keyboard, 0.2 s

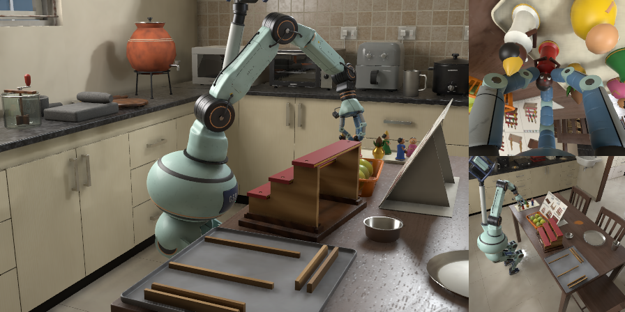R 462 432 2061, 17 92 -35, 99 -15 7, 18, tips 0 -20 146, 13 7 146, -14 8 146. Base. Camera 1261, 0 24 97, 100 1 0

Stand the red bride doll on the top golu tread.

> a3 r12 s7 x15
